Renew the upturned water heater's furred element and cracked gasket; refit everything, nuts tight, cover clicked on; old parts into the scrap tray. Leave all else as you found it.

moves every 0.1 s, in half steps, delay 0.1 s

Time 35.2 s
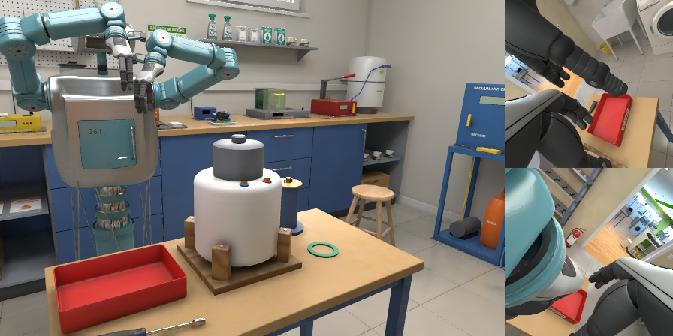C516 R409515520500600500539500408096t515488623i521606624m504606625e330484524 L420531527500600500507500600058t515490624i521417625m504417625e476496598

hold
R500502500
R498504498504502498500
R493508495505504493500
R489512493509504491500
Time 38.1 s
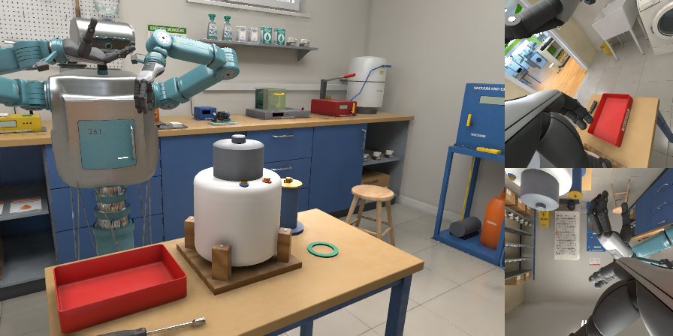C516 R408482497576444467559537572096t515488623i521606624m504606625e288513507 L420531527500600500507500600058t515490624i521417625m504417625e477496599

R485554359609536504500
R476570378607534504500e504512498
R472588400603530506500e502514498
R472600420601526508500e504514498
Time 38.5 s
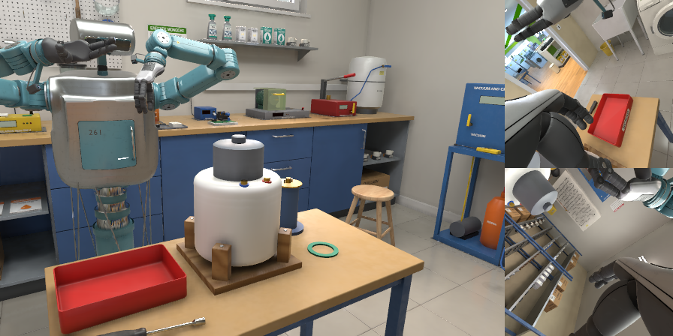C516 R404494465560492421577482561096t515488623i521606624m504606625e288516507 L420531526500600500507500600058t515490624i521417625m504417625e477496598

R473606444601524508500e502516498
R473602468599522509500
R473596491595518507500
R476586506595514505500
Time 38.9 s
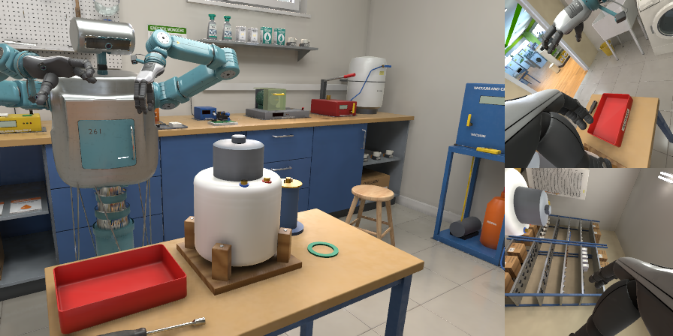C516 R397518453545553428587455521096t515488623i521606624m504606625e289519506 L420532526500600500507500600058t515490624i521417625m504417625e477496598

R482572518595514501500
R487552527594514499500
R489536535592512497500
R493520537588512494500
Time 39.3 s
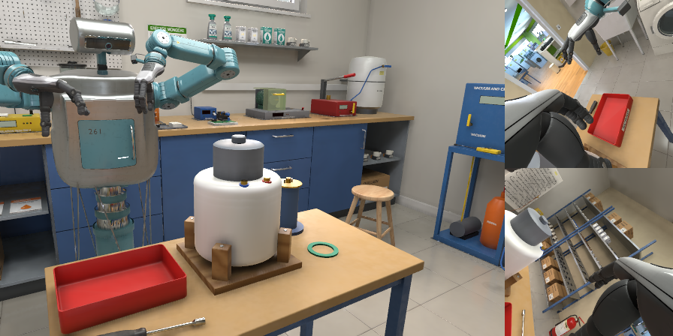C516 R392535458540588474587455479096t515488623i521606624m504606625e291522506 L420531526500600500507500600058t515490624i521417625m504417625e477496599

R495510537584510494500e510506499
R495500535578508495500
R497492532570506495500
R497490530560504496500
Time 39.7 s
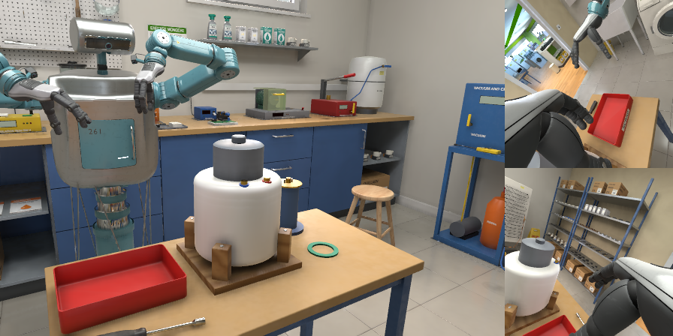C516 R391537468545585527582473449096t515488623i521606624m504606625e293523505 L420531526500600500507500600058t515490624i521417625m504417625e477496599

R496488526552502495500
R496486520544502496500
R497486514536502499500
R497488510526500500500
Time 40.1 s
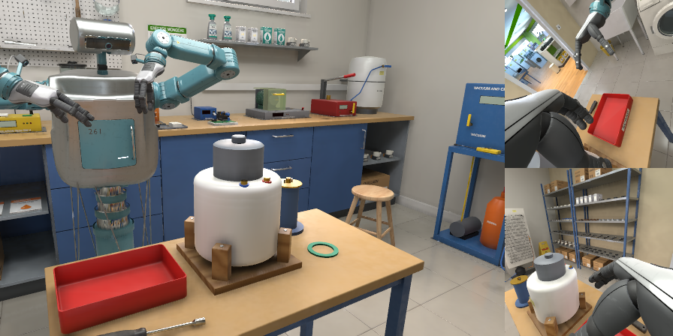C516 R391534474549567556580492440096t515488623i521606624m504606625e294526505 L420531526500600500507500600058t515490624i521417625m504417625e477496599

R499492508518500498500
hold
R500498502504500500500
hold
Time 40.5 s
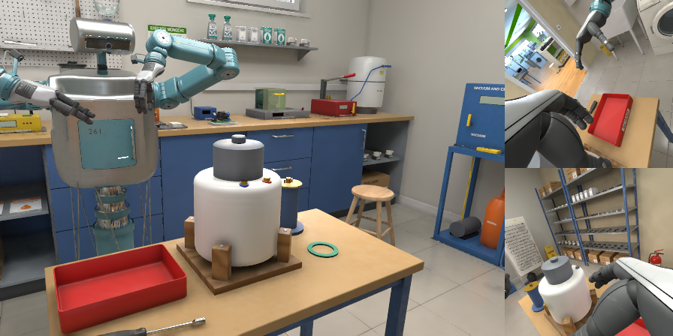C516 R391532477550558565579500439096t515488623i521606624m504606625e295527505 L420531526500600500507500600058t515490624i521417625m504417625e477496599

R500500500
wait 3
L504498502500498500500
L512496503498496500500
L520494504498492500500e504492520
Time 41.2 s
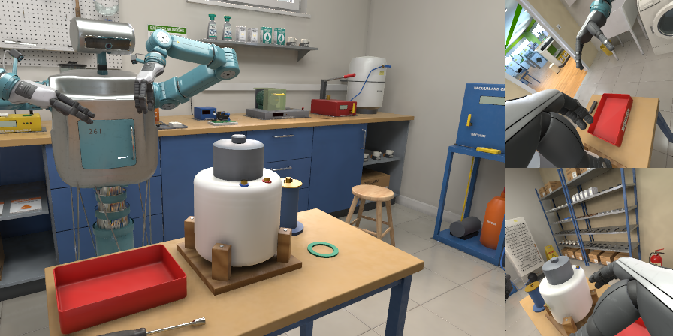C516 R391532477550557565580500439096t515488623i521606624m504606625e295527505 L421531527500600500506500600058t515490624i521417625m504417625e477496599

L529492505498490502500e507492527
L537488509496486502500e507492533
L543488512494484503500e510494541
L550484515494482505500e511494549
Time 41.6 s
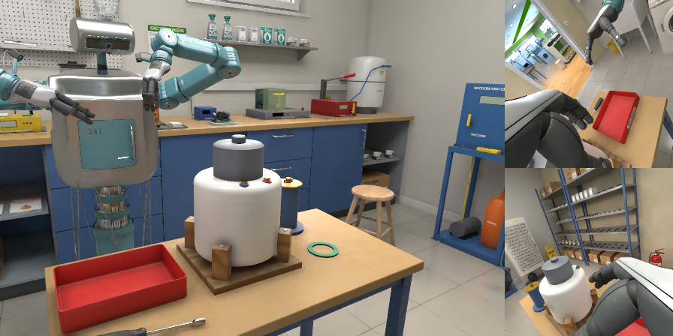C516 R391532477550557565579500439096t515488623i521606624m504606625e295527505 L426529527499600498499502600058t515490624i521417625m504417625e478495604

L554482519495480507500e511496555
L560482522493476509500e510498561
L563482526491474511500e510502567
R500500500 L563480530489474515500e511510571
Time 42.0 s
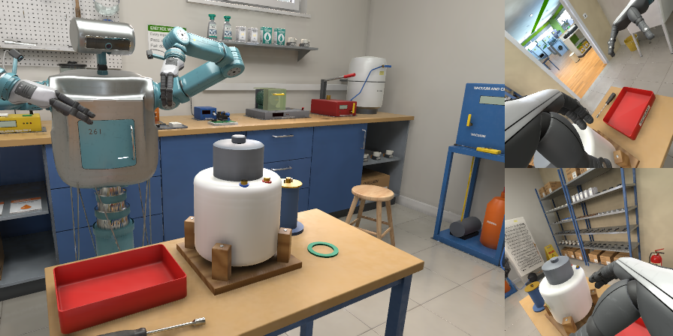C516 R391532477550557565579500439096t515488623i521606624m504606625e295527505 L438526531495600493484506598058t515490624i521417625m504417625e481494616

L564482534490474517500e511518573
L564484538488474521500e509526575
L560486540486474525500e509536575
L554490541485474528500e507544574
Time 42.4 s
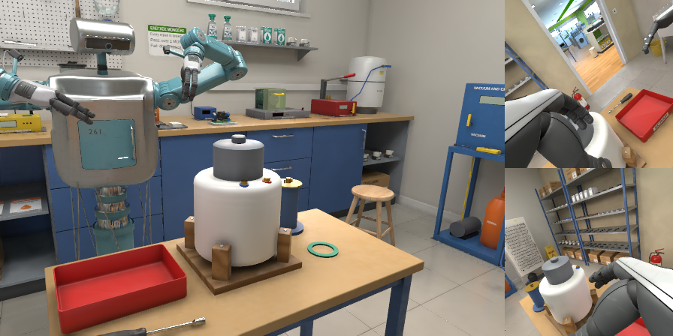C516 R391532477550557565579500439096t515488623i521606624m504606625e295527505 L451522537484597483464511593058t515490624i521417625m504417625e483498631

L546496538483478532500e507556570
L539500534483482534500e506564560
L533502529483484534500e505568548
L526506522483488532500e503572536
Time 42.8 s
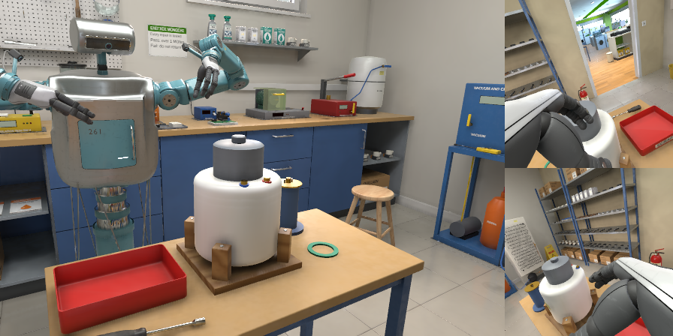C516 R391532477550557565579500439096t515488623i521606624m504606625e295527505 L461520545466588468447510584058t515490624i521417625m504417625e485509646

L519510514485492530500e502572522
L515514507489496527500e501568512
Re500500500 L510516499490500523500e504562498
L505516491492504519500e505558485
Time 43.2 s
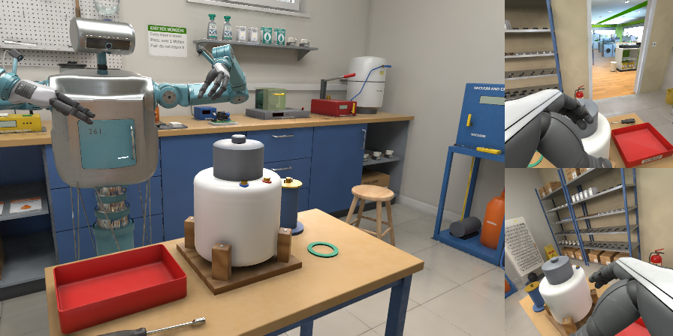C516 R391532477550557565579500439096t515488623i521606624m504606625e295527505 L464522547450574456440506580058t515490624i521417625m504417625e486525651

L496516484493508515500e506552477
L488518477495512513500e507546467
L479516470495514511500e508542455
L469512465497518508500e507536451
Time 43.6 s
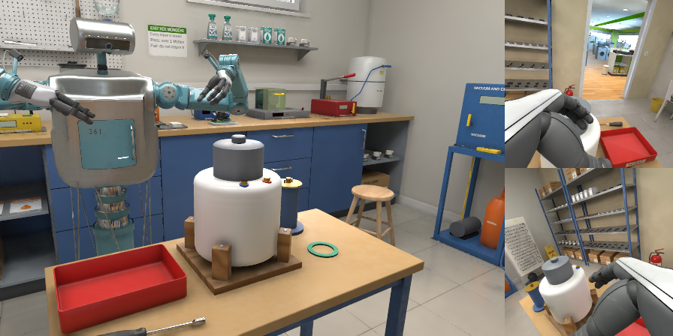C516 R391532477550557565579500439096t515488623i521606624m504606625e295527505 L463525544439565456444503583058t515490624i521417625m504417625e487536647

L458510460496520504500e507528443
L448506459498522500500e508518435
L440504458498524498500e505510431
L434500456498526496500e503500427
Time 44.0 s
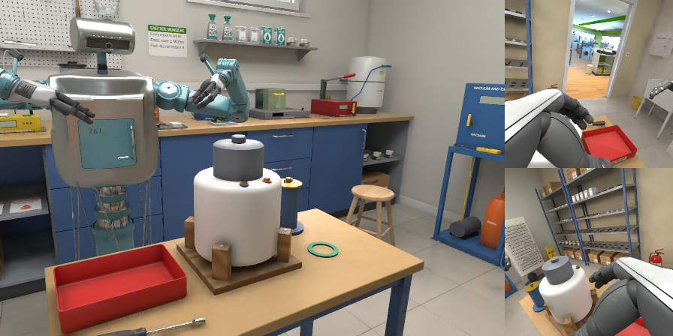C516 R391532477550557565579500439096t515488623i521606624m504606625e295527505 L454527537431562464456503590058t515490624i521417625m504417625e488542634

L426498459499526492500e503488427
L424498463501526488500e501478428
L424496465500526484500e497470428
L423496471500526480500e496462434
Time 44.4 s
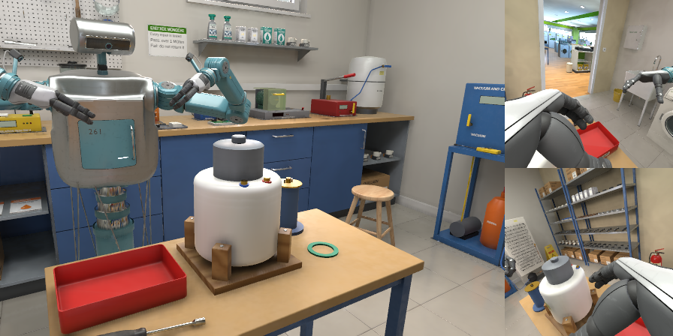C516 R391532477550557565579500439096t515488623i521606624m504606625e295527505 L439527529428566477474505596058t515490624i521417625m504417625e489540619

L425498475500524478500e492456436
L432502478502520476500e488450441
L438504482502518474500e487444449
L444506485501518472500e486440457
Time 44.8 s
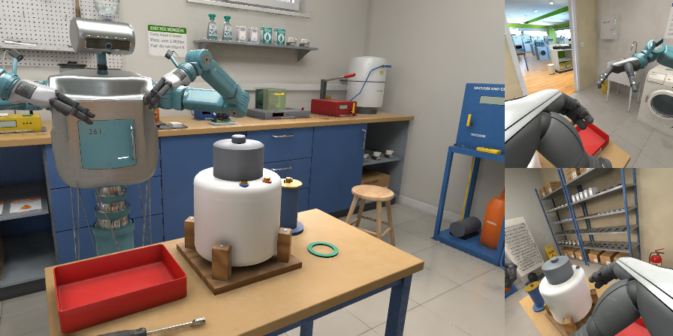C516 R391532477550557565580500439096t515488623i521606624m504606625e295527505 L424527524437577490493507599058t515490624i521417625m504417625e487531605

L453506488503516470500e482438460
L461506490503512470500e478436464
L467508491501510470500e479440472
L475510492501508470500e480442480
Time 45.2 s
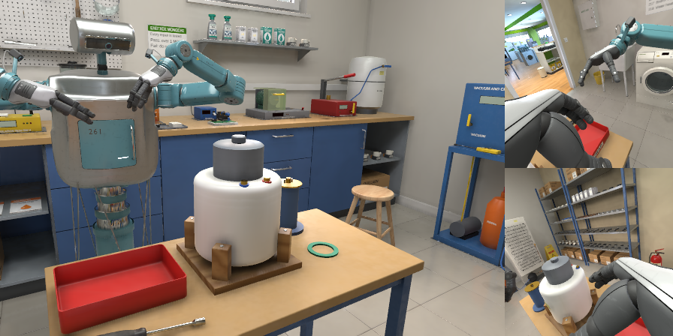C516 R391532477550557565580500439096t515488623i521606624m504606625e295527505 L414529522455589498506505600058t515490624i521417625m504417625e483518596

Re500498500 L483508494501506472500e478444482
L491506495502506474500e477448486
L495506494502504474500e477452488
L499504494500502476500e477454492
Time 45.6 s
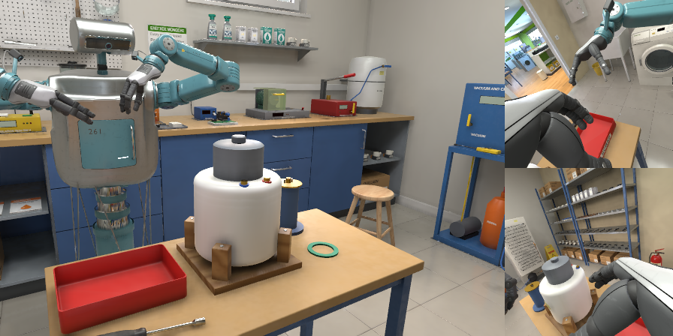C516 R391532477550557565580500439096t515488623i521606624m504606625e295527505 L411531521474597500512503599058t515490624i521417625m504417625e478507592

L502502496500500478500e480456498
L506502497500500480500e484466500
L508502495500500484500e484470500
L506500495499500486500e488476501
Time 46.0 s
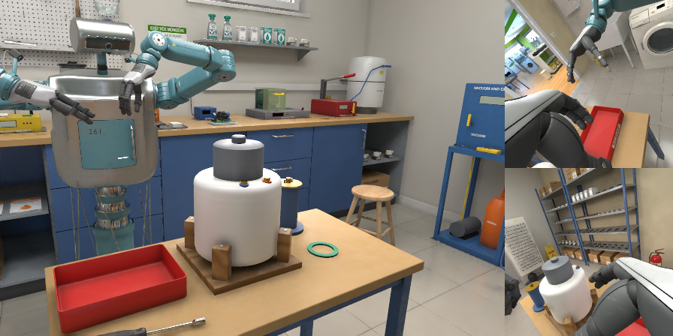C516 R391532477550557565580500439096t515488623i521606624m504606625e295527505 L412532520491600500513501599058t515490624i521417625m504417625e474498592

L504500498499500490500
L504500500499500492500e492484503
L504500500
L502500500500500498500
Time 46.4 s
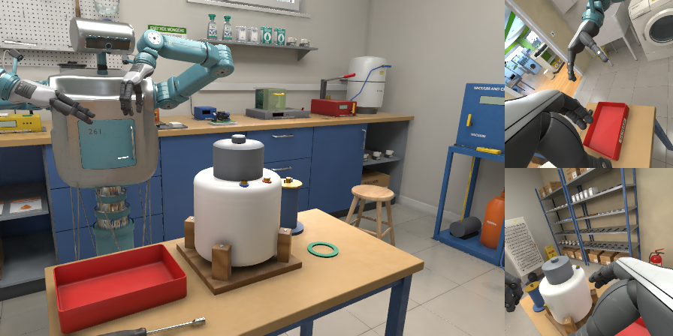C516 R391532477550557565580500439096t515488623i521606624m504606625e295526505 L413532519499600500513500599058t515490624i521417625m504417625e471494592

L500500500
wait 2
B501501500
B506505502
B516511505
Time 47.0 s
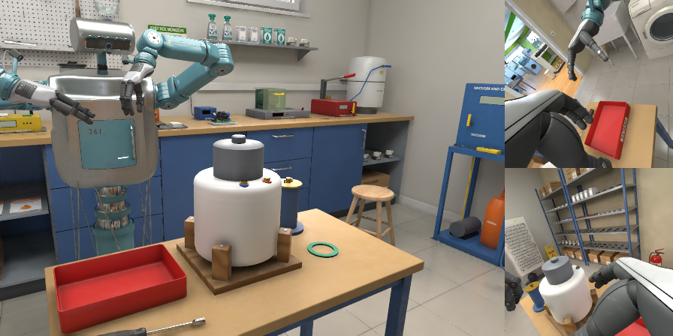C516 R391532476550557565580500439096t515488623i521606624m504606625e295526505 L414532519500600500513500599058t515490624i521417625m504417625e471493592

B526518508
B534524511
B541529513
B546533515
